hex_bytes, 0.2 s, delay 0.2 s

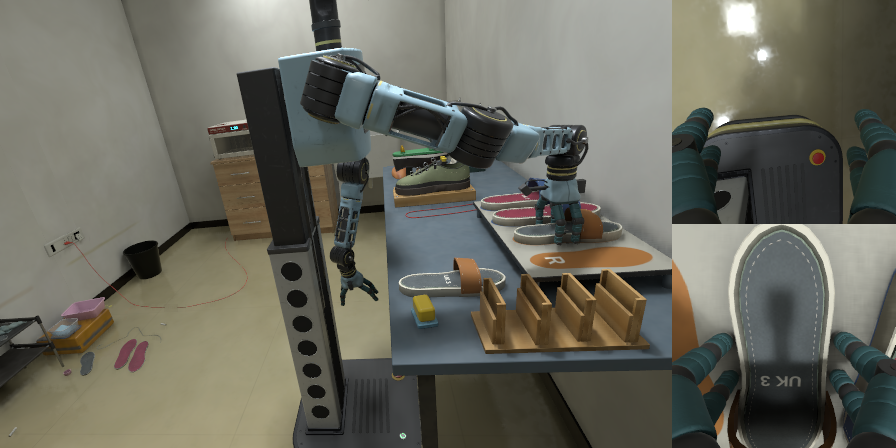R 492 412 818, 0 100 0, 8 0 100, 82, tips 18 -50 131, 19 49 131, -19 49 131, -19 -50 131. L -17 785 1194, 18 96 23, 97 -14 -17, 112, tips 19 66 131, 19 -66 131, -19 -66 131, -19 66 131. Base. Camera 1281, -5 37 93, 99 14 0

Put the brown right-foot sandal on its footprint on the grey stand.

80B7FF6B0800800800335800800800800800800800800800800800800800800800800800800000800800800800800800800800800800800800800800800
